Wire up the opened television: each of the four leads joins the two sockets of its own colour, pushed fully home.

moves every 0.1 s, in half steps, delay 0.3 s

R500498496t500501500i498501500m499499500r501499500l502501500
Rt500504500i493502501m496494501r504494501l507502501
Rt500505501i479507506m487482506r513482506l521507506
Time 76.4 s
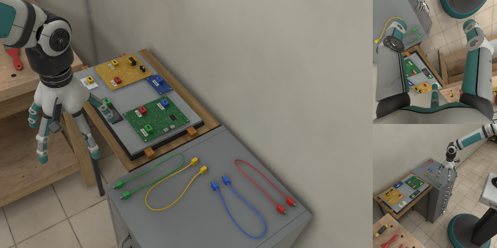C547 R446648376500600500430500572158t500410647i585472647m553573647r447573647l415472647e400525308

Rt500506501i479507505m487482505r513482505l521507505
Rt500507501i478507504m487482504r513482504l522507504
Rt500506500i478507501m488483501r513482501l522507501
Rt500506500i478507500m490486500r513482500l522507500
Rt500508499i479507498m492489498r513482498l521507498
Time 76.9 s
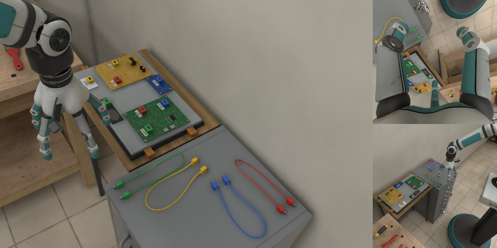C547 R446648376500600500430500572128t500418648i563479652m539554652r461554652l437479652e400525308

Rt500511499i479507497m494492498r513482497l521507497
Rt500510499i480507495m495494497r513482495l520507495
Ri483505496m495494497r512483494l517505496
Rm496494497r512484492
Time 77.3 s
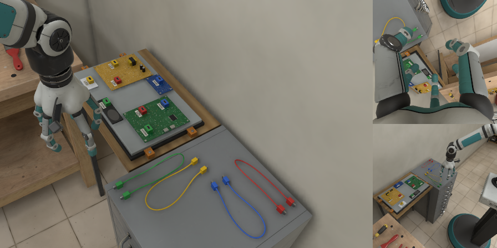C547 R446648376500600500430500572096t500426648i541487651m529540651r474536651l459487651e400525308

Rt500501500r511484491
Rr511485490
Rm499499499r510486488
Rr510487487
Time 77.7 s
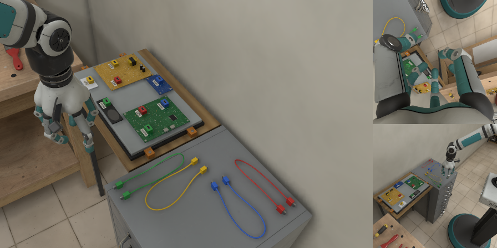C547 R446648376500600500430500572068t500434647i522492647m524533648r489515644l478492647e400525308

R500496496r509488486
R499496493r508489485
Rr507490484
Rr507491484
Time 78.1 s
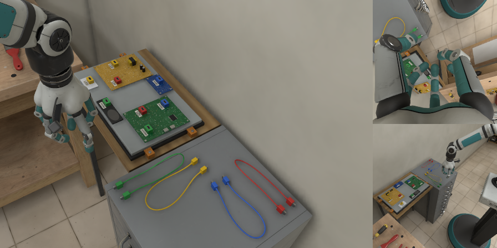C547 R446648376500600500430500572055t500434647i521493647m523531647r501498630l479493647e400525308

Rr506492483
Rr504495486 B501501500
Rr502497489 B506505500
Rr500499491 B515513500
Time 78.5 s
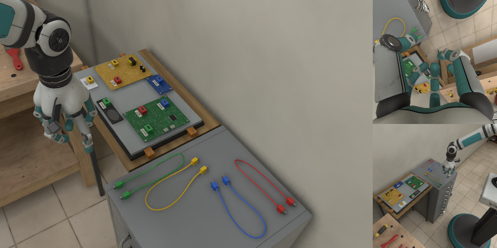C547 R446647376500600500430500572065t500434647i521493647m523531647r510486612l479493647e400525307

R501500503r500500492 B525522500
B534530501
B540536501
B544540500
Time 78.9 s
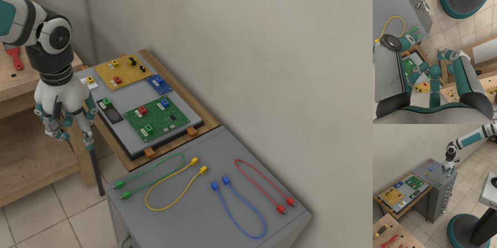C547 R446647380500600500430500572068t500434647i521493647m523531647r513482597l479493647e401525315

B546541500
B546540501
B543537501
B537533500
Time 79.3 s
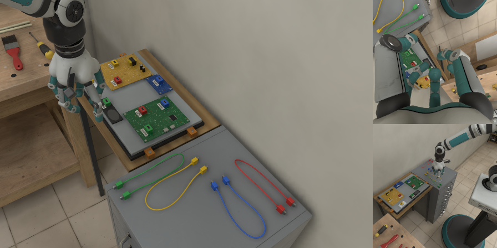C547 R448647406500600500430500572068t500434647i521493647m523531647r513483593l479493647e402525340

B530527500
B522519500
B512511500
hold
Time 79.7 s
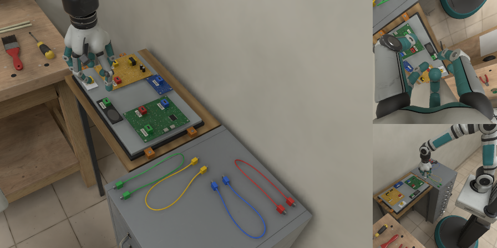C547 R450648430500600499430500571068t500434647i521493647m523531647r513483593l479493647e404525362

hold
hold
hold
hold
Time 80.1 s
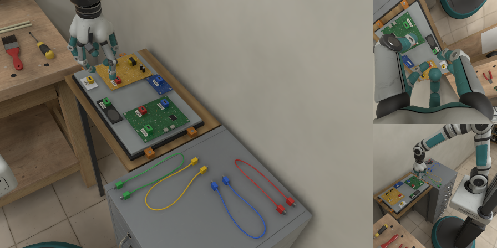C547 R450647435500600500430500571068t500434647i521493647m523531647r513483593l479493647e404525366

hold
hold
hold
Rm495493500
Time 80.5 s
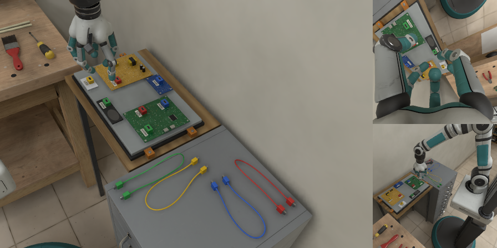C547 R450648436500600500430500571068t500434647i521493647m523531647r513483593l479493647e404525367

Rm495493502
Rm491487496
Rm489484492
Rm489484491
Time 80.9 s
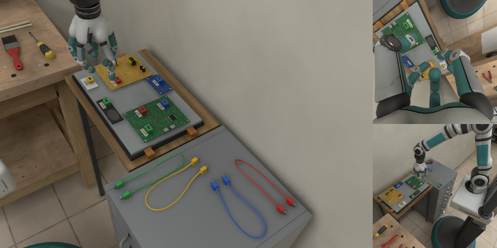C547 R450647435500600500430500571066t500434647i521493647m521529647r513483593l479493647e404525367

Rm489485490
Rm490486488
Rm490487488
Rm491488486
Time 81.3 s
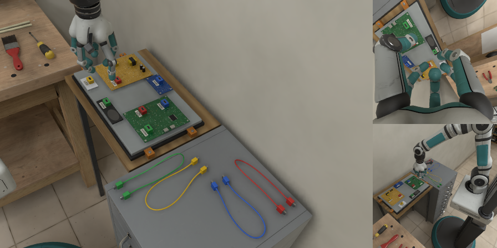C547 R450647436500600500430500571052t500434647i521493647m509512640r513483593l479493647e404525367

Rm492489486
Rm493490485
Rm493491484
R502500497500502500500m494492484
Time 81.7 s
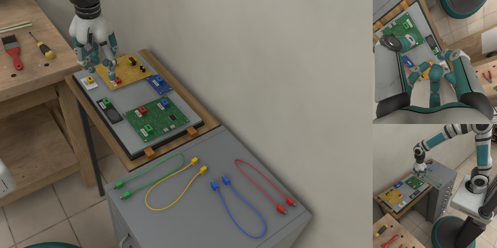C547 R450647436500600500430500571045t500434647i521493647m497496625r513483593l479493647e404525367

R509504489502512504500m494492483
R517510482504524509500m495493484
R529516473507542516500m496495485
R536520470509556521500
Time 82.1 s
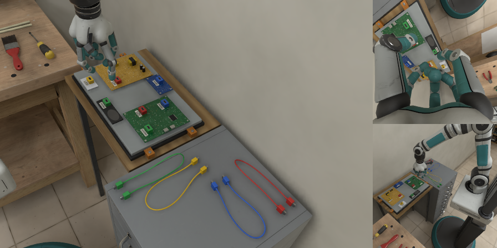C547 R450648435500600500431500573053t500435647i521493647m491488613r513482589l479493647e405525367

R538522466509564524500m497496487
R537522468509566524500m497496487
R534522469509568524500
R532520468509568524500
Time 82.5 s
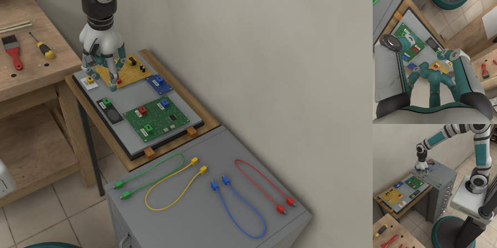C547 R456652430488599507461488591055t500435647i521493647m490486609r514481586l479493647e411527366

R531518469509568524500
R530518471511568525500
R530520471511568525500
R528520470510568527500
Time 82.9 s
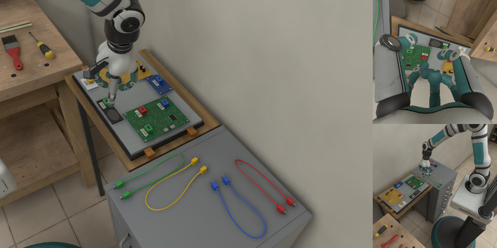C547 R464657425478595523514479597055t500435647i521493647m490486608r514481585l479493647e418528364

R528518472509566528500
R528518472509566528500
R527518474509566528500
R527518474509566528500
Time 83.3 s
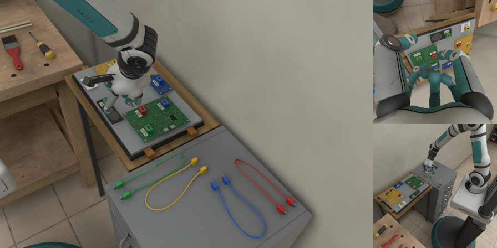C547 R470661419477587543564481574055t500435647i521493647m490486608r514481585l479493647e425530361

R525520473509566528500
R527518474509568528500
R527518474508566530500
R527518474508566530500
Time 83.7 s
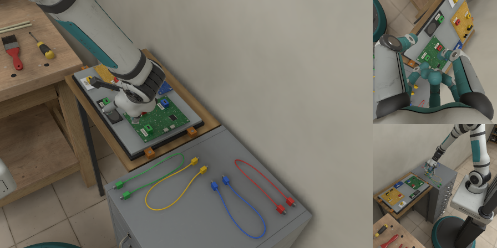C547 R476665414484579559594495532055t500435647i521493647m490486608r514481585l479493647e431533357

R525520473511566529500
R525520473511566529500
R527520474511566529500
R529520473511566529500
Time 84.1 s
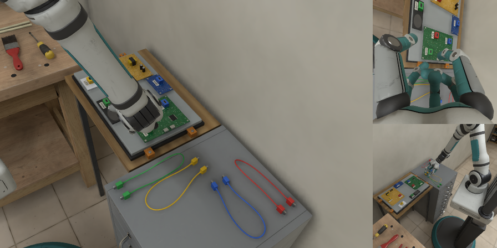C547 R483669409499573568597517483055t500435647i521493647m490486608r514481585l479493647e436535354

R529522473511564529500
R531522474513564530500
R530526476514564529500
R532530477512564528500
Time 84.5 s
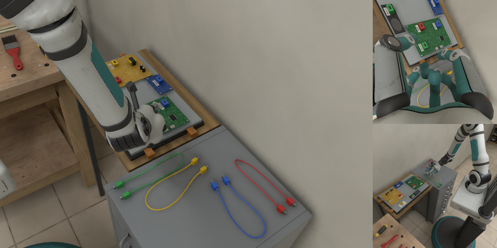C547 R490674404518569570571540442055t500435647i521493647m490486608r514481585l479493647e440537352

R533536478512564528500
R535540479515564527500
R538546482515564527500
R537552487513562526500
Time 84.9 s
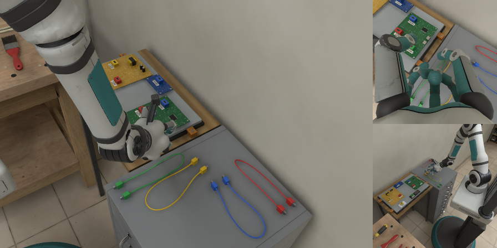C547 R498681398535569564525558423055t500435647i521493647m490486608r514481585l479493647e445542353

R533554494511556520500
R527554497511546518500
R522544501507530511500
R515532502503516506500
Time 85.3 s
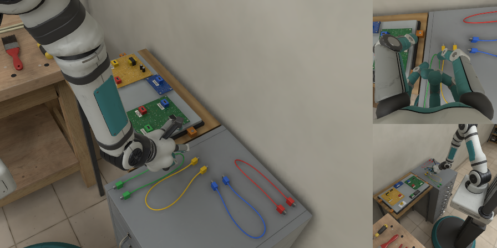C547 R507692395549571551477567429055t500435647i521493647m490486608r514481585l479493647e453550358

R507516499
hold
hold
hold
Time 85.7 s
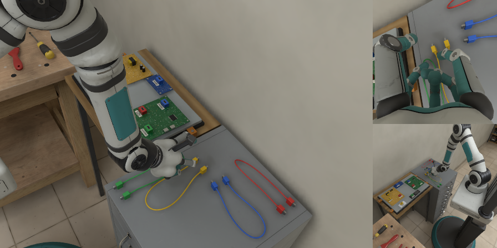C547 R511701395552573544458567439055t500435647i521493647m490486608r514481585l479493647e457556361

hold
hold
hold
R497498501
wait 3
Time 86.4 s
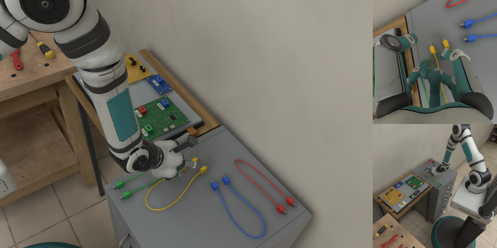C547 R511701395552573544458567439055t500435647i521493647m490486608r514481585l479493647e457556361

R502504504501502498500
R507512508501504498500
R512522516501506498500
R517528519503508499500
R520528518503508499500
